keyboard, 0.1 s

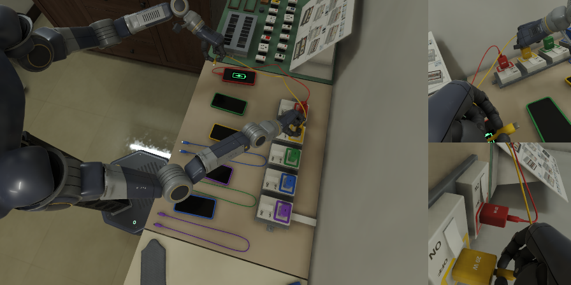R 304 831 375, 84 51 -20, 28 -10 95, 3, tips 14 35 106, 18 59 110, 7 46 62, -10 43 56, -23 41 51. L -20 777 653, 14 91 -40, -93 26 26, 3, tips 20 -33 107, 19 -55 108, 7 -46 62, -10 -43 56, -22 -42 51. Base. Camera 920, -4 93 36, 100 4 0

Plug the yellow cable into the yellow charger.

R> d1 w1 z7 thumb 0 -3 0 index -1 4 0 middle 0 -1 3 ring 0 -1 2 little 0 0 1 L> x3
